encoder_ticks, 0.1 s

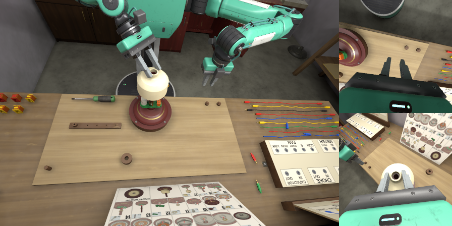R joints 133 33 -119 121 -94 34 48, 546 -7 311, 48 53 -70, 74 -67 0, 35. L joints 101 56 -92 120 98 -93 64, 493 246 193, 1 0 -100, 0 100 0, 26. Torso joints 576. Base. Camera 927 -46 694, -48 18 -86, 10 98 15
3566,2424,696,3427,983,2431,2594,35,3195,2682,1002,3409,3165,993,2776,26,576,0,0,2048

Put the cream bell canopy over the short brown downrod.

3553,2422,690,3432,950,2425,2616,26,3195,2682,1002,3408,3165,993,2776,26,576,0,0,2048
